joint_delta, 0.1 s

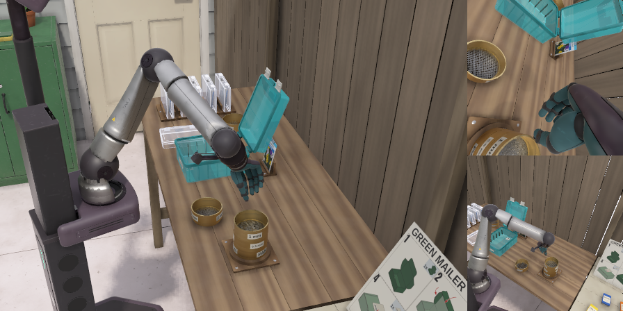R joints 2 37 -73 99 -112 -84 35, 398 -304 167, 12 -29 -95, 66 74 -14, 20, tips 15 29 125, 21 64 126, 3 64 126, -12 65 121, -27 67 109. Torso joints 645. Base. Camera -308 -1398 1117, 44 72 -53, 86 -51 0

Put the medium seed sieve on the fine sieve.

R381429460620485547466499t500500500i500500500m500500500r500500500l500500500
